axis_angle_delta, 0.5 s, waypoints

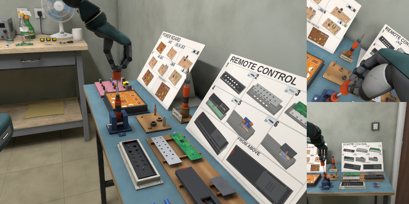R 513 179 230, -6 11 -99, 99 17 -4, 5, tips 15 36 124, 24 57 125, 6 54 126. Base. Camera 614 -568 431, 2 92 -40, 100 -1 2

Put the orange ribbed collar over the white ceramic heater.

position: -0.2 -0.2 -1.8; rotation: -0.60 0.79 -0.08 0.3; gripper: 0.0; thumb: -0.1 0.8 -0.3; index: -0.1 -0.4 -0.2; middle: 0.0 -0.6 -0.4
base: 0.0 0.0 0.0
